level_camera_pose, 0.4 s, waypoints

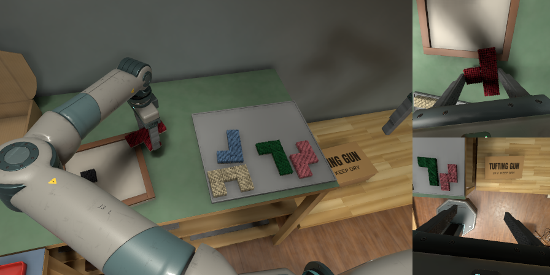R 566 544 447, 0 100 0, 99 0 13, 128. L -159 726 533, 1 100 0, -56 1 83, 88. Base. Camera 813, 3 81 59, 100 -4 0
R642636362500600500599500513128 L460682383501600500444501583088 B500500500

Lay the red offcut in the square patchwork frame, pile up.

R641636362 L432685376500600500462500593078
